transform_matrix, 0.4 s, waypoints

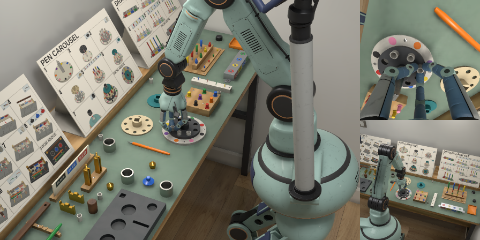R 353 -86 35, 0 0 -100, 99 -12 0, 11, tips 0 -13 146, 12 7 146, -12 7 147. Base. Camera -34 1311 1187, 20 -77 -61, -97 -25 0
matrix: 0.117 0.993 0.005 0.353 0.993 -0.117 -0.001 -0.086 -0.001 0.005 -1.000 0.035; gripper: 0.011; thumb: 0.000 -0.013 0.146; index: 0.012 0.007 0.146; middle: -0.012 0.007 0.147
base: 0.000 0.000 0.000

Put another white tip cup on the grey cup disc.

gripper: 0.021; thumb: 0.000 -0.019 0.146; index: 0.017 0.009 0.147; middle: -0.016 0.010 0.147
